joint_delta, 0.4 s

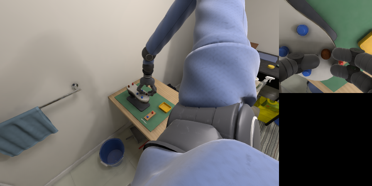R joints -34 128 -16 118 -29 6 -86, 506 -631 168, 0 0 -100, -82 -57 0, 18, tips 0 -21 158, 15 20 160, -15 19 160. Torso joints 829. Base. Head -50 44. Camera 108 -73 848, 46 -55 -70, -76 -65 0

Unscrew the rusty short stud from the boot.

R512449546493421489951500t500500500i500500500m500500499 B500500500
